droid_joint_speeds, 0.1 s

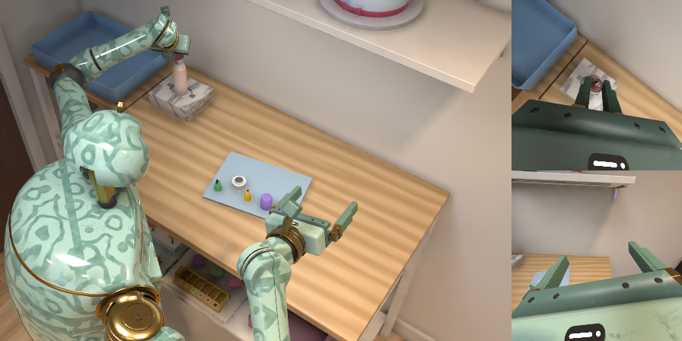R joints 86 59 -28 132 -130 73 2, 476 -178 463, 80 59 -11, 59 -76 26, 110. L joints 126 100 -98 101 -157 108 23, 394 687 211, 29 52 -80, 88 -48 0, 21. Torso joints 286. Base. Camera 87 -813 1345, 24 63 -74, 94 -33 3

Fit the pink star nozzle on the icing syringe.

[0.00, 0.00, 0.00, 0.00, 0.00, 0.00, 0.00, 0.00, -0.03, -0.01, -0.08, -0.08, 0.07, -0.18, 0.08, 0.83, 0.000, 0.000, 0.000, 0.00]
